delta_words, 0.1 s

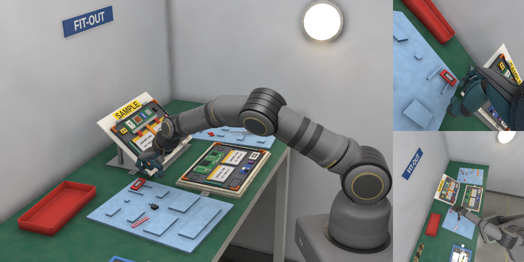R -154 724 1295, 7 99 11, -84 0 54, 16, tips 14 19 91, 14 60 92, 6 36 62. Base. Camera 764, -1 41 91, 100 3 0

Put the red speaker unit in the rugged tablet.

R left 33 down 10 near 4 tipaway 1 cw 1 open 1t500499500i500500500m500500499 B500500500
